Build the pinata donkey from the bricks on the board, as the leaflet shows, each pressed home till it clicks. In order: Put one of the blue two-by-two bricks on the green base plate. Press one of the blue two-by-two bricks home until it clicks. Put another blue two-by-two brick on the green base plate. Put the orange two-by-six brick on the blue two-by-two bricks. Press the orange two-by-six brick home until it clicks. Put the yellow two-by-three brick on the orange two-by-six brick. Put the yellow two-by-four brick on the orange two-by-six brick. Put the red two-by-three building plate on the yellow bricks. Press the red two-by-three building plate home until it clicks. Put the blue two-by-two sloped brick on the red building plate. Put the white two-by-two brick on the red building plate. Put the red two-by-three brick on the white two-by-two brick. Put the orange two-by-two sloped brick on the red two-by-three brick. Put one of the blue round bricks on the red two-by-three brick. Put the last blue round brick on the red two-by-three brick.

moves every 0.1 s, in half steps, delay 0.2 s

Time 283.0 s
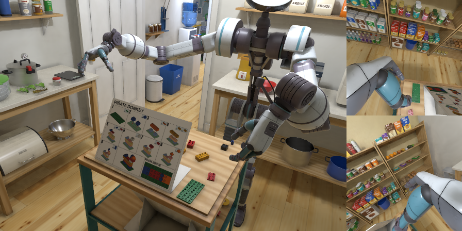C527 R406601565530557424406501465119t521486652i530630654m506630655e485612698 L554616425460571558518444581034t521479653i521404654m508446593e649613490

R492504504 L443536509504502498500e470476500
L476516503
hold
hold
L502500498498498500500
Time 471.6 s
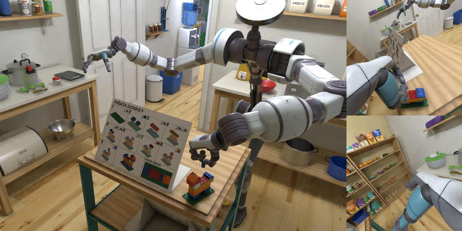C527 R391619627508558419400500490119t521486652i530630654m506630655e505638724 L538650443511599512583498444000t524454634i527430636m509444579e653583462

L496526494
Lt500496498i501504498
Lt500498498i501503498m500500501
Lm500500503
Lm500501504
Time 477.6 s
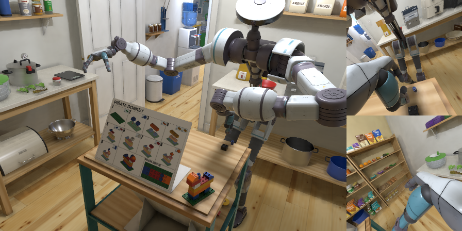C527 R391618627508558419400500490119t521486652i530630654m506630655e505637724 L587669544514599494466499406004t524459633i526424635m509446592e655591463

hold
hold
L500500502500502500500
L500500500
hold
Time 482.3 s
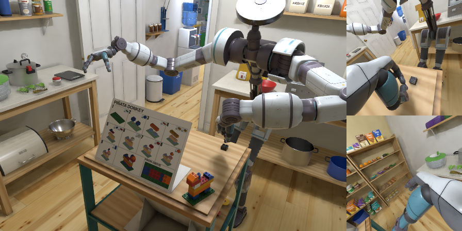C527 R391618627508558419400500490119t521486652i530630654m506630655e505637724 L572660510515599505534500406000t524455633i528431635m509445580e676586463

L445472407500444502500e516488503
L445480407498444502500e512490501
L445480407498444502500e508488500
L445480407498444502500e504486500
L445480407498442502500e498484500
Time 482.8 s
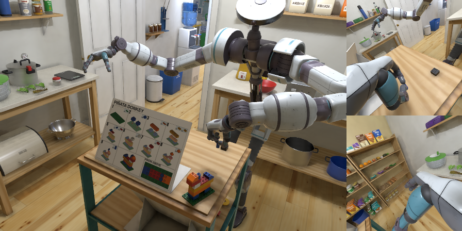C527 R392618627508558419400500490119t521486652i530630654m506630655e505638724 L558654486511599512574500433000t524455633i528431635m509445580e680583463

L445484409498442502500e494484500
L445486409498442502500e486484497
L443488407498444502500e482482497
L445488409496446502500
L447486413496450502500
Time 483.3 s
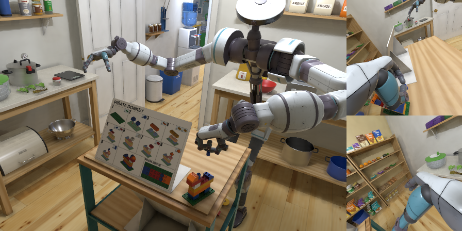C527 R392619627508558419400500490119t521486652i530630654m506630655e505638724 L544650463504599516597500477000t524455633i528431635m509445580e677579463

L453490421496460502500
L463506440498474500500e468492498
L476518461e472500498
L487536477e482510499
L495544488
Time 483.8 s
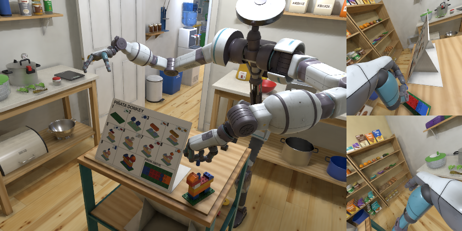C527 R392618627508558419400500490119t521486652i530630654m506630655e505637724 L534648445499599516600500506000t524455633i528431635m509445580e669577462

L500532494
hold
L500500500
hold
hold
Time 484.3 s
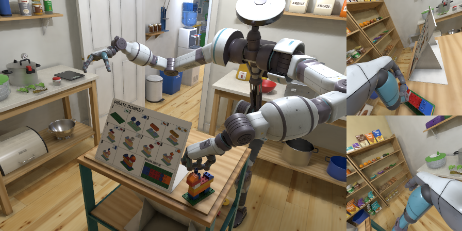C527 R392618627508558419400500490119t521486652i530630654m506630655e505638724 L533654443499599515600500506000t524455633i528431635m509445580e667579462

hold
L500500498500500502500
L500502496
L498504494
L498506494
hold
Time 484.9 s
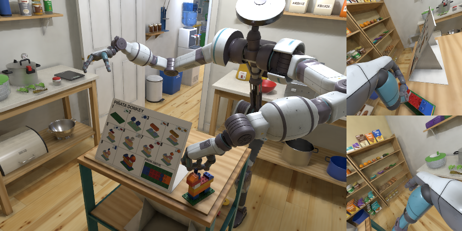C527 R392618627508558419400500490119t521486652i530630654m506630655e505638724 L533655443498599515600501506000t524455633i528431635m509445580e667580462

hold
hold
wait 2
L500502500
L500504498
L500504498
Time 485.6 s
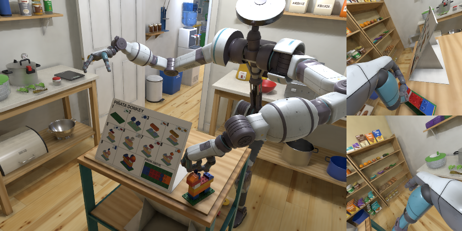C527 R392618627508558419400500490119t521486652i530630654m506630655e505638724 L533655443498599515600501506000t524455633i528431635m509445580e667580462

L500504500
L500504500
L500506500
L500506500t502494498m500499499
L500508500
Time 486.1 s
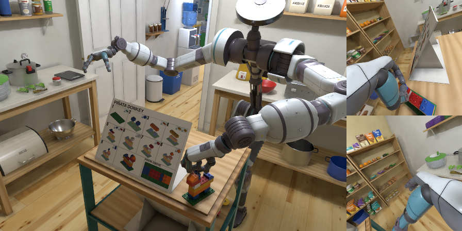C527 R392618627508558419400500490119t521486652i530630654m506630655e505638724 L533656442498599515600501506000t524455633i528431635m509445580e667581462

L500510500
L500512500
hold
hold
L500508500500500500500
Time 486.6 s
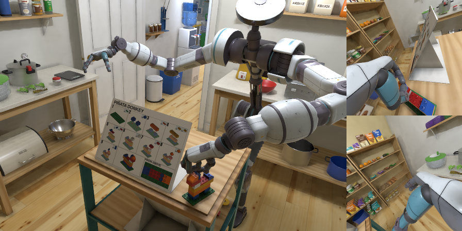C527 R392618628508558419400500490119t521486652i530630654m506630655e505638724 L533657442498599515600502506000t525454633i528431635m509444579e667581462

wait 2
L500508500496500498500
L498510500492500494500
L498510500492500492500
L498510500492500492500
L500512500
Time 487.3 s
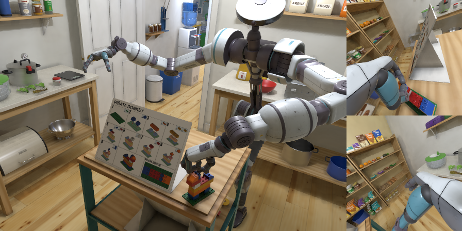C527 R392618628508558419400500490119t521486652i530630654m506630655e505638724 L533657442500599511600500506000t525455633i528431635m509444579e666580462

L500514500
L500514500498500498500
L500512500500500498500
L500510500502500500500
L500508498504500502500
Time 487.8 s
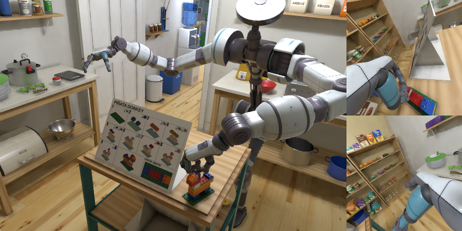C527 R392618628508558419400500490119t521486652i530630654m506630655e505638724 L533657442502600508600497506000t525455633i528431635m509444579e665578462

Le502500500
L500508500502500500500
L500508500
hold
hold
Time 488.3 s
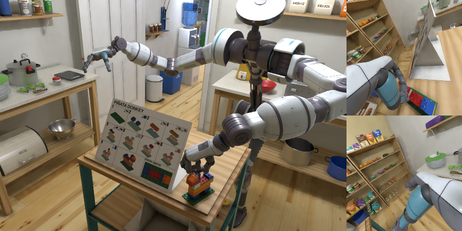C527 R392618628508558419400500490119t521486652i530630654m506630655e505638724 L533657442501599510600498506000t525455633i528431635m509444579e665578462

L500504500t500497499i500502499
L500500500t500501500i500501500
L500498500i500499500
L500496500
L500492500t500502500i500498500
L500484500t500505500i499494500m500501506
L500466500t500508500i499491500m500502509
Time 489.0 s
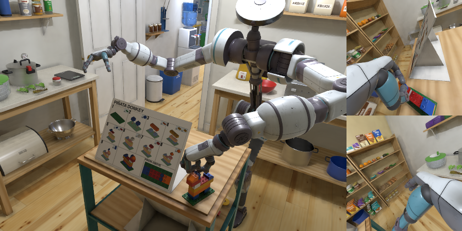C527 R392618627508558419400500490119t521486652i530630654m506630655e505638724 L533656442502599510600498506000t525456633i528430635m509444579e666578462

L500450500t499510501i498489500m500502509
L506446504t499511501i498489500m500500507e512474503
L515452513t500511500i499489500m500500505e520472503
L534454528t500511502i499489501e542474504
L553458545t498511508i498490506m500500502e566476508
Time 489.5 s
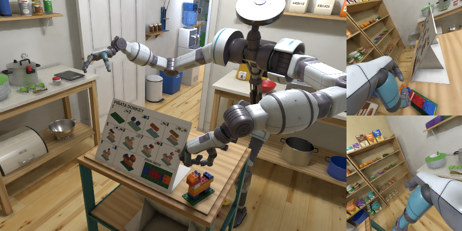C527 R392618627508558419400500490119t521486652i530630654m506630655e505637724 L533646443501599510600498506018t524469634i525416635m509446590e668573462

L569454558t497509510i498495507e580480511
L574450564t498504505i498495507e585480515
L569462558t499501502e573490514
L551468545t499500501e559490514
L529486526
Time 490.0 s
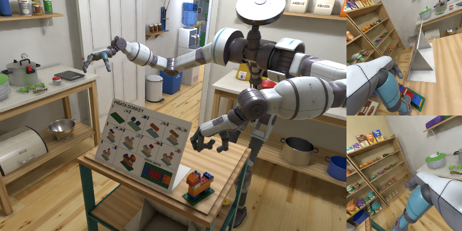C527 R392618627508558419400500490119t521486652i530630654m506630655e505637724 L548635456501600509600498506037t522482642i523403644m509446593e687568465

Lt501500500
L500500500
hold
hold
hold
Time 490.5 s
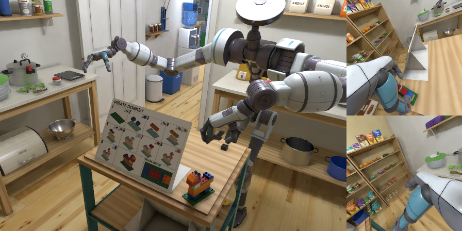C527 R391618627508558419400500490119t521486652i530630654m506630655e505638724 L553632460501599510600498506038t522482643i522402644m509446593e691568466

hold
L500500500
hold
hold
hold
